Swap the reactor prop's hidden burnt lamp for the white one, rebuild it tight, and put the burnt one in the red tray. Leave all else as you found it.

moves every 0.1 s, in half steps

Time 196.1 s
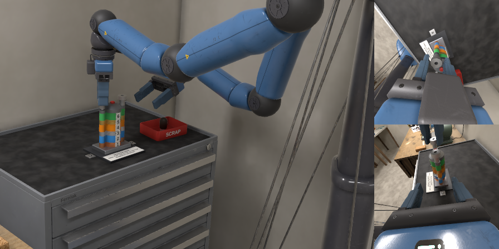C521 R480646684438542434427500568072e570632665 L451639656500600500468500595038e506591600

L502498499500380500500
L500500500500382500500
L500500500500382500500
L500498500500382500500
L500498500501382502500
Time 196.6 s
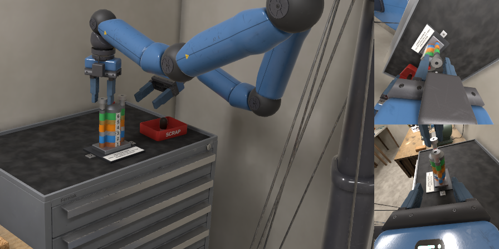C521 R480646684438542434427500568072e570632665 L451639656500600500401500512038e506591600

L500500500501390502479
L502500499500428500500
L502500499500468500500
hold
hold
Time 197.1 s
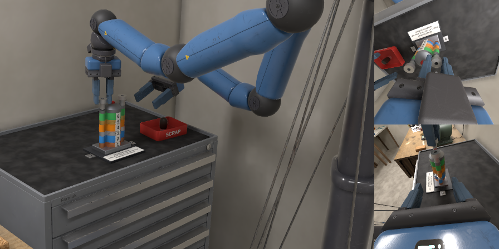C521 R480646684438542434427500568072e570632665 L451639656500600500406500467028e507591600

hold
hold
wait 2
L502498499500550500500
L502500499500600500500
L503500501499616498500
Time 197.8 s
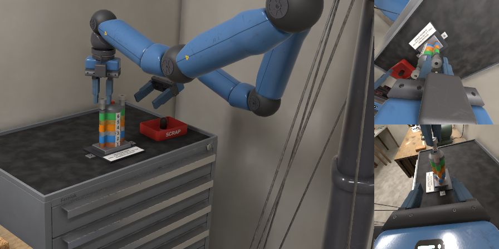C521 R480646684438542434427500568072e570632665 L450639656500600500400500504027e507592600

L503500501500618500500
L503500501500618500500
L503500501499618498500
L503500501500620500500
L502500499500620500500
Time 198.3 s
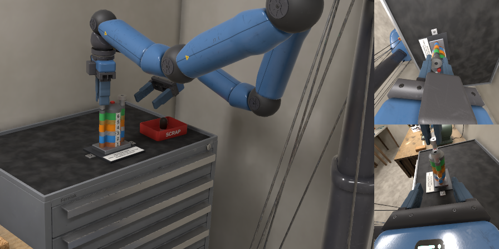C521 R480646684438542434427500568072e570632665 L450639656500600500470500595027e507592600

L502500499499618498500
L503500501500618500500
L503500501500618500500
L502500499500618500500
L502500499500618500500
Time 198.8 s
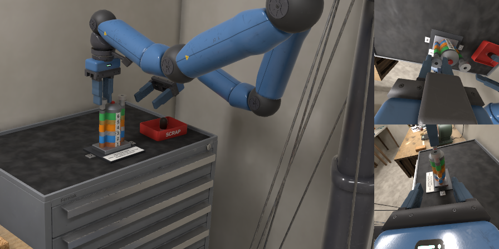C521 R480646684438542434427500568072e570632665 L450639656500600501573500568027e507592600

L502500499498620501500
L502500499500618500500
L502500499500618500500
L502500499500618500500
L502500499500618500500
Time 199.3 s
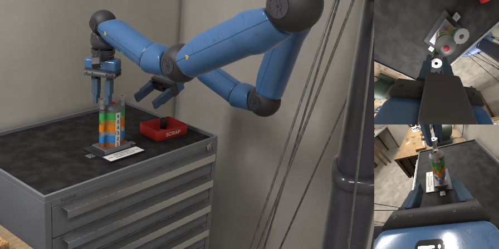C521 R480646684438542434427500568072e570632665 L451639656500600500597500474027e506591600

L502500499500618500500
L502500499500620500500
L502500499500618500500
L502500499500618500500
L502500499500618500500
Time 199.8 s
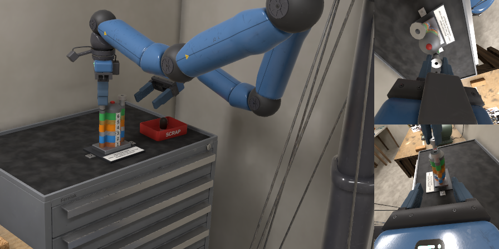C521 R480646684438542434427500568072e570632665 L451639656500600500508500400027e506591600

L502500499500610500510
L502500499500574500500
L502500499500524500500
L500498500501458502500
L500498500501406502500
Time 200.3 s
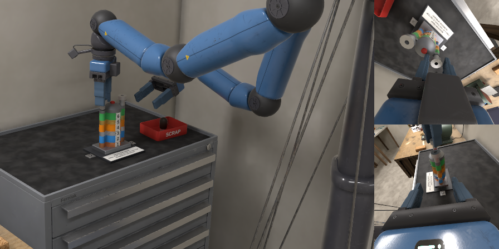C521 R480646684438542434427500568072e570632665 L451639656500600500478500402037e507591600

L500498500500386500500
L500498500500382500500
L500498500500382500500
L500500500500382500500
L500500500500382500500
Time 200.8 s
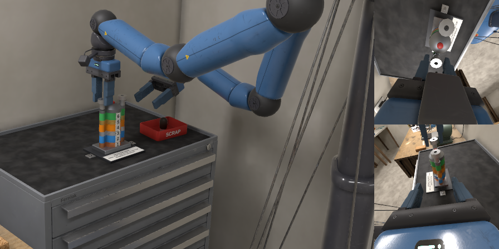C521 R480646684438542434427500568072e570632665 L451639656500600500577500437037e507591600

L500498500500382500500
L500498500500382500500
L500500500500380500500
L502500499500382500500
L502498499500382500500
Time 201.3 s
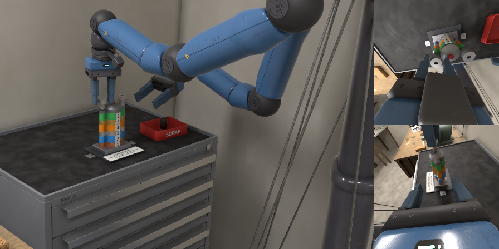C521 R480646684438542434427500568072e570632665 L451639656500600500585500552037e506591600

L500498500500382500500
L500500500500382500500
L500500500500382500500
L500498500500382500500
L500498500501382502500
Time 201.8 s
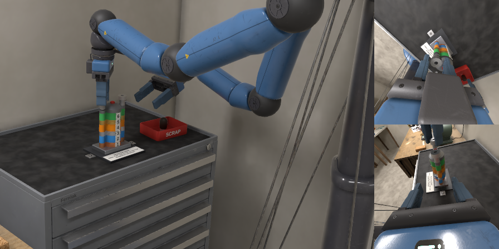C521 R480646684438542434427500568072e570632665 L451639656500600500490500599037e506591600

L502500499501382502500
L502500499500380500500
L500498500500380500500
L500498500500382500500
L500500500500382500500
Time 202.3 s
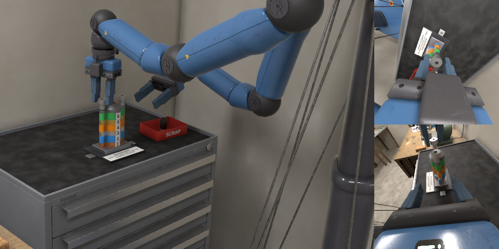C521 R480646684438542434427500568072e570632665 L451639656500600500406500533037e507591600

L500500500500382500500
L500498500500390500479
L502498499500428500500
L502500499500470500500
L500500500501492502500
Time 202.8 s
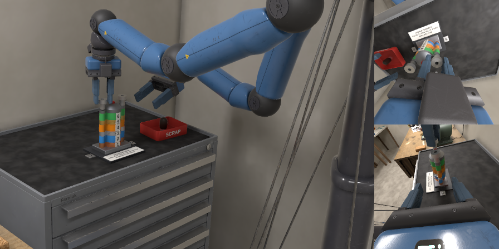C521 R480646684438542434427500568072e570632665 L450639656500600500406500467028e506591600

hold
L502500499500500500500
hold
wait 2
L502500499500550500500
L502500499500600500500
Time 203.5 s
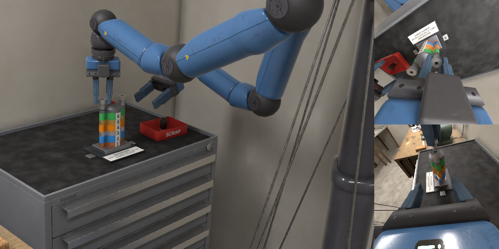C521 R480646684438542434427500568072e570632665 L450639656500600500400500493027e507591600

L502500499500616500500
L502500499500618500500
L502500499500620500500
L502500499500618500500
L502500499500618500500
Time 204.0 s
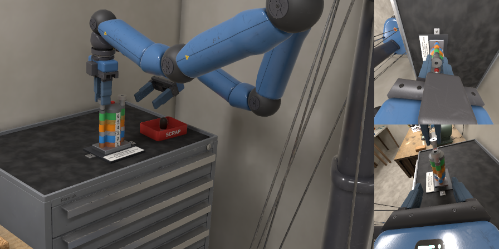C521 R480646684438542434427500568072e570632665 L450639656500600500449500586027e507591600

L502500499500618500500
L502500499500618500500
L502500499500618500500
L502500499500620500500
L502500499500618500500
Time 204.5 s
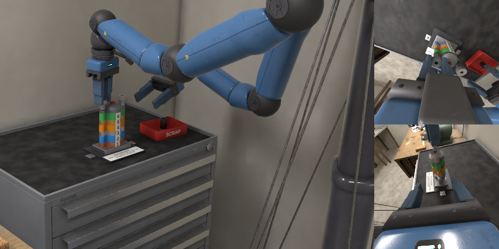C521 R480646684438542434427500568072e570632665 L450639656500600500556500583027e506591600

L502500499500618500500
L502500499500618500500
L502500499500618500500
L502500499500620500500
L502500499500618500500
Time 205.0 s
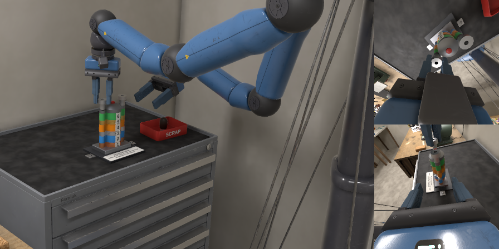C521 R480646684438542434427500568072e570632665 L451639656500600500600500496027e506591600

L502500499500618500500
L502500499500620500500
L502500499500620500500
L502500499500618500500
L502500499500618500500
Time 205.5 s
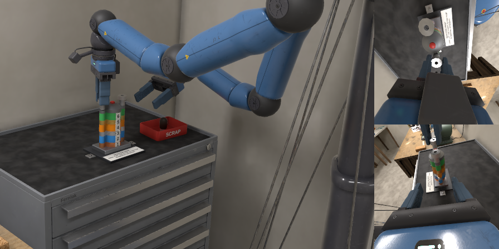C521 R480646684438542434427500568072e570632665 L451639656500600500530500404027e506591600

L502500499500618500500
L502500499500610500510
L502500499500572500500
L502500499500524500500
L502500499500460500500
